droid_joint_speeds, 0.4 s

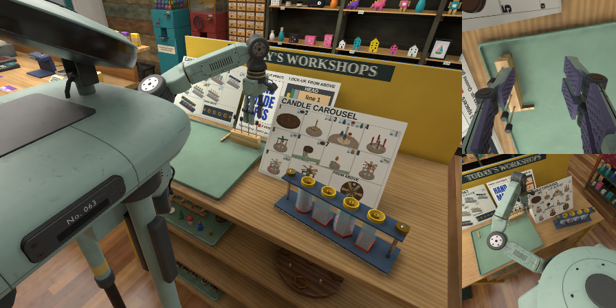R joints -39 112 71 87 67 109 47, 719 -75 203, -1 0 -100, -97 22 1, 54. Torso joints 621. Base. Camera -120 -442 652, 72 40 -56, 48 -88 -2

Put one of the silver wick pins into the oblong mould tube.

[0.24, -0.05, 0.21, -0.63, 0.23, -0.01, 0.37, 0.55, 0.000, 0.000, 0.000, 0.000]
